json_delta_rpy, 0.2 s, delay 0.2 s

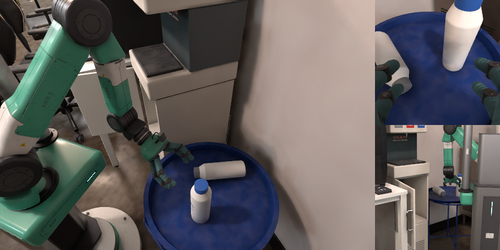R 400 239 248, 80 -11 -59, -13 -99 2, 97, tips 19 -57 146, 18 56 147, -18 57 147, -18 -57 147. Camera 593 -137 850, -28 67 -68, 93 37 -2

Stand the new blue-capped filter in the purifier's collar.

{"arm": {"position": {"x": -0.2, "y": -5.8, "z": -0.2}, "rotation": {"roll": -0.1, "pitch": -0.8, "yaw": -1.6}}}
